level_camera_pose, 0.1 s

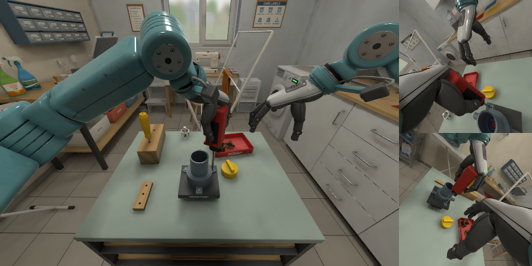R 200 218 319, 0 100 0, -91 0 43, 89, tips 15 -5 124, 23 99 126, 7 99 125. L 38 208 306, 3 100 0, -67 2 -75, 36, tips 25 -21 124, 22 -76 125, 6 -69 125. Base. Head 0 35. Camera 1284, 0 57 82, 100 0 0
R550555330500600500409500543089t500500500i500500500m500500500 L510552326503600500433502425036t500500500i500500500m500500500 B500500500 E500500

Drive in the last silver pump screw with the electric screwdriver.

Rt500501500i500499500 L510550326504600500433502425021t494475493i500502500m500514496
